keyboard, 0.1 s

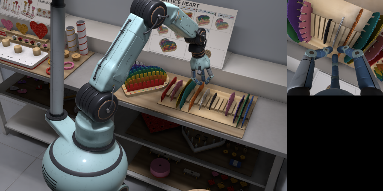R 287 999 1401, 24 97 1, -77 19 61, 15, tips 0 -16 146, 14 7 146, -13 8 146. Base. Camera 1906, 0 61 79, 100 0 0

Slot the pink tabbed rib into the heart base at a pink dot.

> d19 f1 s12 q1
